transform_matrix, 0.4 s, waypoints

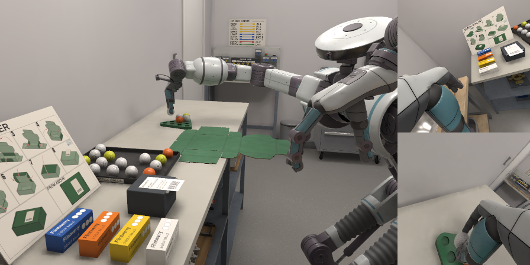R 686 -786 90, 1 2 -100, 3 -100 -2, 22, tips 21 29 153, 22 86 154, 9 56 78. L 517 521 278, 0 0 -100, -100 0 0, 119, tips 21 14 152, 30 -130 154, 6 -130 154. Base. Camera 862 1070 494, -17 -95 -28, -98 18 1
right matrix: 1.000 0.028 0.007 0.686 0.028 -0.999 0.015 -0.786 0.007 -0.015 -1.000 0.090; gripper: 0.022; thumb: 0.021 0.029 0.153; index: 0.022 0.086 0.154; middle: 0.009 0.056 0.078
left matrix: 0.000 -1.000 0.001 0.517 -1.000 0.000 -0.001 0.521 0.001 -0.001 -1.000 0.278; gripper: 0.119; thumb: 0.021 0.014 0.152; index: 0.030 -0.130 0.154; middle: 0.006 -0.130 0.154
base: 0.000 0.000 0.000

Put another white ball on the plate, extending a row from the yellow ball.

right matrix: 1.000 0.015 0.006 0.676 0.015 -1.000 0.005 -0.808 0.006 -0.005 -1.000 0.085; gripper: 0.006; thumb: 0.022 0.039 0.151; index: 0.023 0.077 0.153
left matrix: 0.000 -1.000 0.000 0.518 -1.000 0.000 -0.001 0.521 0.001 0.000 -1.000 0.277
base: -0.001 0.000 0.000
